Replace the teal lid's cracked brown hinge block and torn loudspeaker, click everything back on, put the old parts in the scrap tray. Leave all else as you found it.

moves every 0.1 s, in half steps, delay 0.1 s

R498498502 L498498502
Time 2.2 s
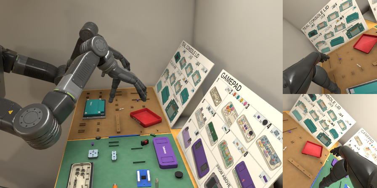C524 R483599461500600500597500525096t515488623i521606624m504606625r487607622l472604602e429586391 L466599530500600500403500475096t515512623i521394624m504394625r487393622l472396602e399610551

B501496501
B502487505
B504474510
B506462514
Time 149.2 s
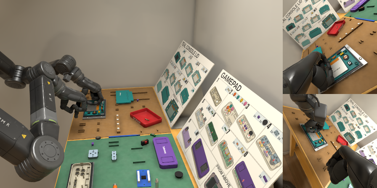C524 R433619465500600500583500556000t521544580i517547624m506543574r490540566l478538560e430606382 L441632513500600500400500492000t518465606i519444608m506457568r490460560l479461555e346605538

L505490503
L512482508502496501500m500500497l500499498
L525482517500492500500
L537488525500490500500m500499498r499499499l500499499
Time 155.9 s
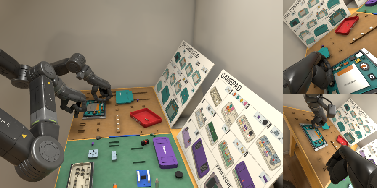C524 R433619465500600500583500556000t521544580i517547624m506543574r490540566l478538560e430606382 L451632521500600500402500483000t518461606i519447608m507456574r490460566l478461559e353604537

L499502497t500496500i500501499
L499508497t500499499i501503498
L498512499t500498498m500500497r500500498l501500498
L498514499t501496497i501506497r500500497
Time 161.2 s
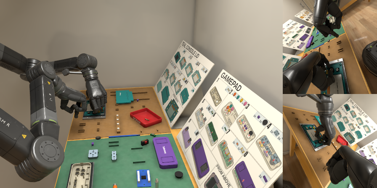C524 R433619465500600500583500556000t521544580i517547624m506543574r490540566l478538560e430606382 L445631495500600500455500589003t518466606i518439608m507456574r490460566l479461559e365597539

L499510497
L499508497
hold
hold
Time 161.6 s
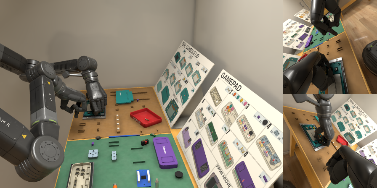C524 R433619465500600500583500556000t521544580i517547624m506543574r490540566l478538560e430606382 L445634495500600500455500589003t518466606i518439608m507456574r490460566l479461559e364598538

hold
Lt500497499i500502499m500500499r500500499l500500499
Lt501495497i501505497m500500497r500500497l501500497
Lt501494497i501506497
Lt500496498i500504498m500500497r500500497
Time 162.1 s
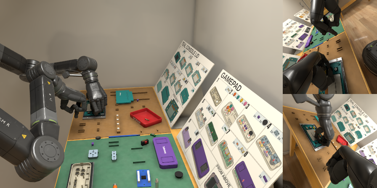C524 R433619465500600500583500556000t521544580i517547624m506543574r490540566l478538560e430606382 L445634495500600500455500589000t518464605i519441607m507456573r490460565l479461558e364598538

L498500499t500499500i500502500m500500497r500500497l501499497
Lt499500500i500501500m500500497
Lm500500497r500499497l500499498
L498502499t500499500i500502500m500500497
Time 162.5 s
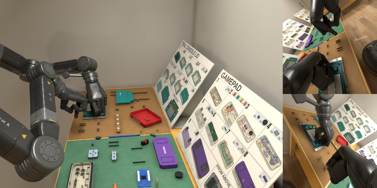C524 R433619465500600500583500556000t521544580i517547624m506543574r490540566l478538560e430606382 L445634495500600500455500589000t518464605i518441607m507456570r490460562l479461555e364598538

Lt500498499
Li500503500r500499499l500499499
Lt501497499m500499498r500499498
Li501503499l500499498
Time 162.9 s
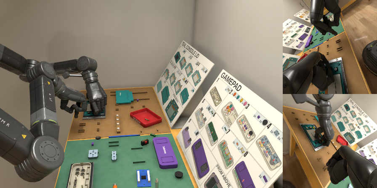C524 R433619465500600500583500556000t521544580i517547624m506543574r490540566l478538560e430606382 L445634495500600500455500589000t517464605i518441607m507456566r490459560l479460554e364598538

Lt501496498m500499498r500499498
Lm500500498r500499498l500499498
Lm500500498
Lr499499499
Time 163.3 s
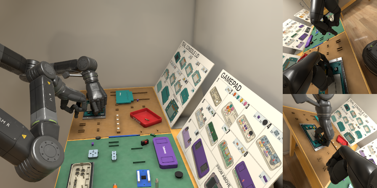C524 R433619465500600500583500556000t521544580i517547624m506543574r490540566l478538560e430606382 L445634495500600500455500589001t518464605i519441607m507455564r490458557l478458552e364598538

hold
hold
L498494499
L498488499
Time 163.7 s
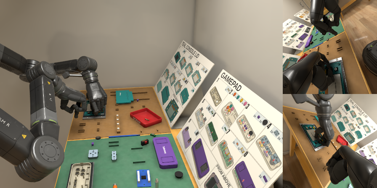C524 R433619465500600500583500556000t521544580i517547624m506543574r490540566l478538560e430606382 L445634495500600500455500589001t518464605i519441607m507455563r490457556l478458551e364598538

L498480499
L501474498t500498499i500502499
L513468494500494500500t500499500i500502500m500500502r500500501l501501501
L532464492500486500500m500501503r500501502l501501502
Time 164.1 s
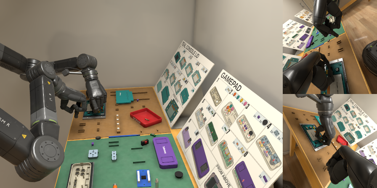C524 R433619465500600500583500556000t521544580i517547624m506543574r490540566l478538560e430606382 L445631495500600500455500589001t518464605i519441607m507455563r490457556l478458551e364597539

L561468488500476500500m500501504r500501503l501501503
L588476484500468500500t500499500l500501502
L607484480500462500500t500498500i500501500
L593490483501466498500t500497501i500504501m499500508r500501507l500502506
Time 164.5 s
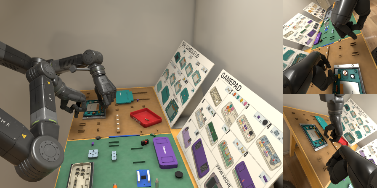C524 R433619465500600500583500556000t521544580i517547624m506543574r490540566l478538560e430606382 L455626494500600500443500582000t518463605i519443607m507456567r490458559l479459554e373595535

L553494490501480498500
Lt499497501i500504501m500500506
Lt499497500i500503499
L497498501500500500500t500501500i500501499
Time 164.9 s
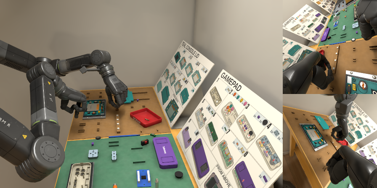C524 R433619465500600500583500556000t521544580i517547624m506543574r490540566l478538560e430606382 L468624492500600500431500572000t518460607i519446609m506457574r490459566l478461560e381594530

L491498499500504500500i500499499
L481496499500508500500t500505500i499496500
L460496502500516500500t500506500i499493500
L442496504500522500500
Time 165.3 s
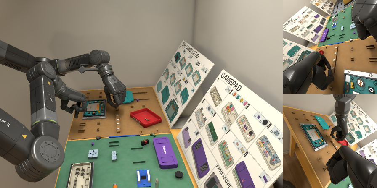C524 R433619465500600500583500556000t521544580i517547624m506543574r490540566l478538560e430606382 L466624492500600500433500575000t517462607i519445608m507457574r490459566l478461560e380594531

L432500505500526500500
L429502505500528500500
L437506504500526500500t500501500
L449508504500522500500
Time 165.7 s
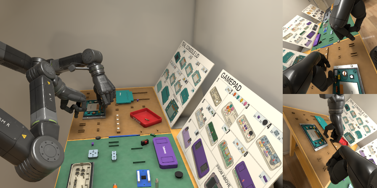C524 R433619465500600500583500556000t521544580i517547624m506543574r490540566l478538560e430606382 L453625493500600500447500585003t518466606i518440608m507457574r490459566l478461560e373595536

L467512502500514500500
L483512500499508502500
L494510498
hold
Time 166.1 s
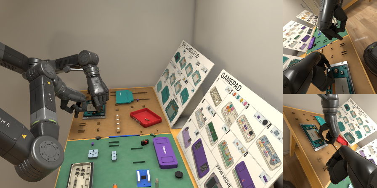C524 R433619465500600500583500556000t521544580i517547624m506543574r490540566l478538560e430606382 L447627494500600500455500589004t517467606i518440608m507457574r490459566l478461560e368596538

hold
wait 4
L493504496t500499500
L486512496
L483518496
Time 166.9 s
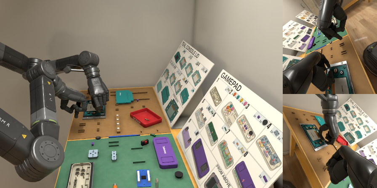C524 R433619465500600500583500556000t521544580i517547624m506543574r490540566l478538560e430606382 L447628493500600500455500590004t517467606i518440608m507457574r490459566l478461560e368597538

L488520497501500498500
L492518497
L497516498
L498510499
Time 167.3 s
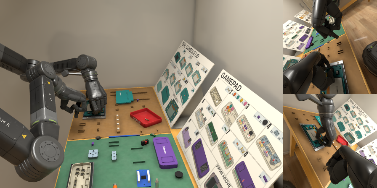C524 R433619465500600500583500556000t521544580i517547624m506543574r490540566l478538560e430606382 L445631493500600500455500590003t518466606i518440608m507457574r490459566l478461560e365598538

L498506499
L498502499
hold
hold
Lt500496500i500505500
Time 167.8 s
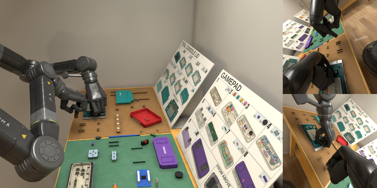C524 R433619465500600500583500556000t521544580i517547624m506543574r490540566l478538560e430606382 L445633493501600500455500589003t517466606i518440607m507457574r490459566l478461560e364599538

hold
Lt500501500
L498500499i500501500
Lt501498498i501502498m500500499r500500499l501500499
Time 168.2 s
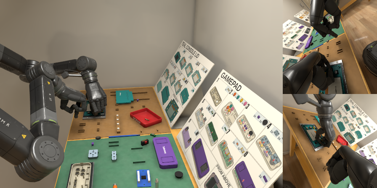C524 R433619465500600500583500556000t521544580i517547624m506543574r490540566l478538560e430606382 L445633493501600500455500589001t517465606i518443608m507457574r490459566l478461560e364599538

Lt501495498i501503498m500500497r500500497l501500497
hold
Lm500500497r500500497
Lm500500497r500500497l501499497
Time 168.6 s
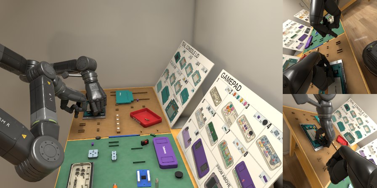C524 R433619465500600500583500556000t521544580i517547624m506543574r490540566l478538560e430606382 L445633493500600500455500589000t518465606i519443607m507457572r490459563l479461557e364599538

Lm500500497
Lm500500497r500500497
L498498499m500500497r500499497l500500498
L498494499
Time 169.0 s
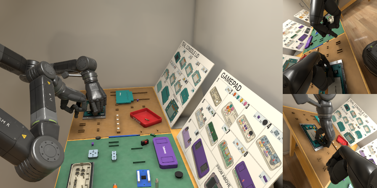C524 R433619465500600500583500556000t521544580i517547624m506543574r490540566l478538560e430606382 L445633493500600500455500589000t518465606i519443607m507456568r490459560l479460554e364599538

L499488497i500504498m500500497r500499497l500500498
L499480497
L502474497500498500500
L514468497500494500500m500499498r500499498l500499499
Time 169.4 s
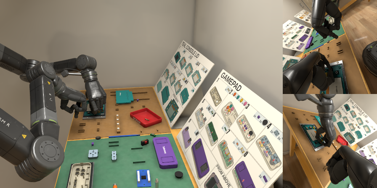C524 R433619465500600500583500556000t521544580i517547624m506543574r490540566l478538560e430606382 L444631493500600500455500590000t518465606i518443607m507456565r490458558l479460552e365598538

L532466495500486500500
L563472492500476500500
L590480488500466500500
L608486486500462500500r500499500l500499500
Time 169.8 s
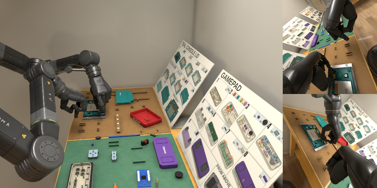C524 R433619465500600500583500556000t521544580i517547624m506543574r490540566l478538560e430606382 L453626492500600500445500584001t518465606i518443607m507455563r490458556l478459551e370596537

L614490485501460498500
L617494484501458498500
L617498484501456498500
L611500485501458498500
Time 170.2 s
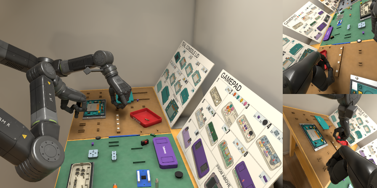C524 R433619465500600500583500556000t521544580i517547624m506543574r490540566l478538560e430606382 L475624490499600500425500566001t518465606i518443607m507455563r490457556l478458551e384593527

L603504487501462498500
L586508490501468498500
L569510491502474497500
L545510494502482497500
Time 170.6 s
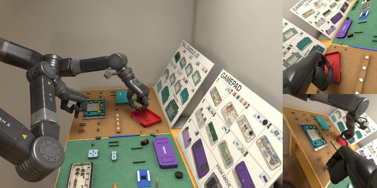C524 R433619465500600500583500556000t521544580i517547624m506543574r490540566l478538560e430606382 L494626488499600499411499546001t518465606i518443607m507455563r490457556l478458551e398586515

L526510498502488497500
L510508499
hold
hold
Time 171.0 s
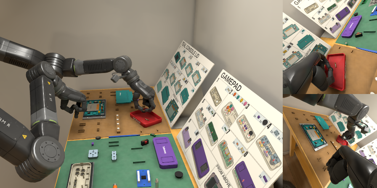C524 R433619465500600500583500556000t521544580i517547624m506543574r490540566l478538560e430606382 L499628487500600500408500540001t518465606i518443607m507455563r490457556l478458551e402584510

L497498501
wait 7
L497498501
hold
hold
hold
hold
hold
hold
L498508499
L498520499
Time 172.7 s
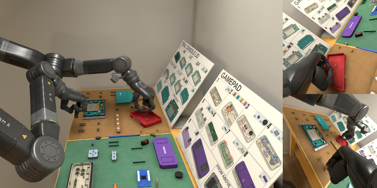C524 R433619465500600500583500556000t521544580i517547624m506543574r490540566l478538560e430606382 L499628487500600500408500540001t518465606i518443607m507455563r490457556l478458551e401584510

L498528499
L498526499
L498518499
L497510498
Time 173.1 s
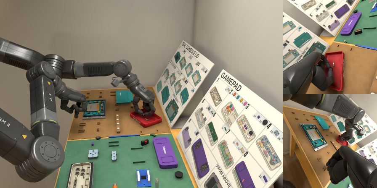C524 R433619465500600500583500556000t521544580i517547624m506543574r490540566l478538560e430606382 L499633487500600500408500540001t518465606i518443607m507455563r490457556l478458551e401585509

L498502499
hold
hold
L498498499
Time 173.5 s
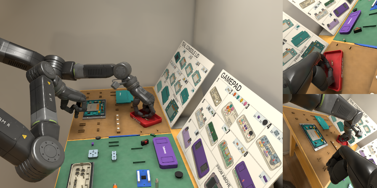C524 R433619465500600500583500556000t521544580i517547624m506543574r490540566l478538560e430606382 L499635487500600500408500540001t518465606i518443607m507455563r490457556l478458551e401586508

hold
Lt500498499i501502499
Lt499500500i500501500
Lt500501500i500499500
Lt500502500i499498500
hold
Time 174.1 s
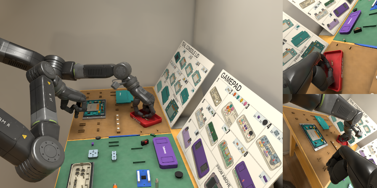C524 R433619465500600500583500556000t521544580i517547624m506543574r490540566l478538560e430606382 L499635487500600500408500540001t517465606i519443608m507455563r490457556l478458551e401586508

Li500497500m500501504r500500503l500500502
Li500498500m500502507r500502506l500501503
Lm500501509r500501504
Lr500502506l501502505
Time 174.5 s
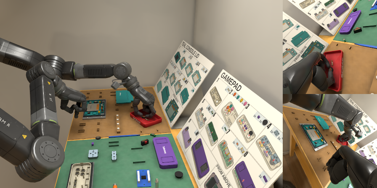C524 R433619465500600500583500556000t521544580i517547624m506543574r490540566l478538560e430606382 L499635487500600500408500540004t518467606i518440607m507457567r490457559l478459553e401586508

Lm500499504l501501503
Lr500502503l500500503
R498496499 L497494501r500500502l500500502
R499484497 L497482501m499500501l500501502
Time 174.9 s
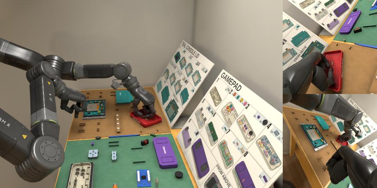C524 R433619465500600500583500556000t521544580i517547624m506543574r490540566l478538560e430606382 L499635487500600500408500540004t518467606i518439608m507457573r490460565l479460557e401586508

R503470492 L495466497500502500500r500500501l501501502
R510454478 L479454481500510500500
R520446460 L455454463500518500500
R531446436 L431464444499524502500
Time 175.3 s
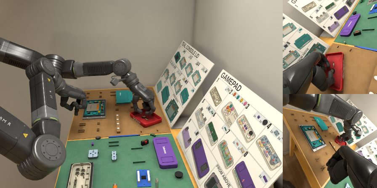C524 R434615463500600500583500556000t521544580i517547624m506543574r490540566l478538560e431604382 L498629486500600500409500542005t518467606i518439608m506457574r490460566l479461559e401585510

R539454420 L419474431499528502500
R546464410 L413486425499530502500e464532522
R547474411 L412492424500530500500
R543482418 L410498425499530502500
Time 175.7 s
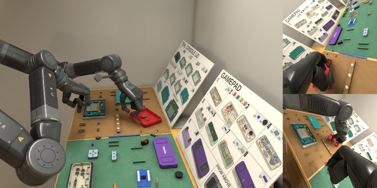C524 R441606449500600500583500556000t521544580i517547624m506543574r490540566l478538560e435601370 L484624474500600500418500557005t518467606i518439608m506457574r490460566l479461560e394592515

R537488426e494474409 L410502425499530502500
R531492439e492476422 L416508431499528502500
R525494452 L426512438499526502500
R514496468 L440516450499522502500
